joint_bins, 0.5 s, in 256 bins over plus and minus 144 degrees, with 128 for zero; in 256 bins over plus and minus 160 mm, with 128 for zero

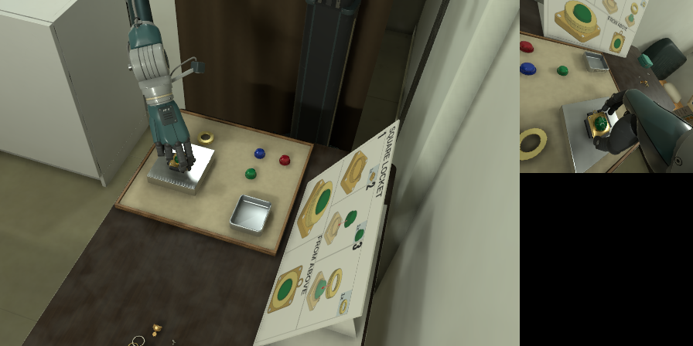R joints 51 46 -81 85 74 -33 -17, 547 -128 60, 0 -1 -100, 63 78 -1, 51, tips 15 14 124, 24 79 125, 6 79 125, -10 40 66, -21 39 60. Torso joints 774. Base. Camera 1157 337 901, -59 -25 -77, -44 90 4

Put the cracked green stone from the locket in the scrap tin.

128 128 128 127 130 128 126 75 128 138 128 128 118 128 128 118 128 128 128 128 128 128 128 128 128 128 128
